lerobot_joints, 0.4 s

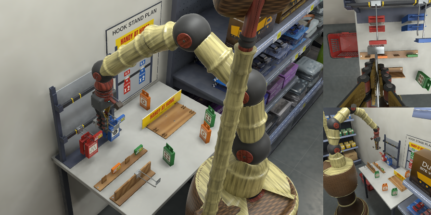R joints -29 14 33 88 0 43 11, 536 286 290, 2 1 -100, 32 -95 0, 3. Torso joints 304. Camera -554 788 1447, 61 -44 -66, -54 -84 6
{"j1.pos": -29.5, "j2.pos": 14.4, "j3.pos": 32.7, "j4.pos": 88.0, "j5.pos": -0.1, "j6.pos": 43.3, "j7.pos": 11.2, "grip.pos": 2, "t1.pos": 303.9}

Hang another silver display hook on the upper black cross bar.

{"j1.pos": -27.9, "j2.pos": 21.5, "j3.pos": 24.9, "j4.pos": 75.3, "j5.pos": -0.2, "j6.pos": 56.4, "j7.pos": 9.6, "grip.pos": 0, "t1.pos": 303.9}
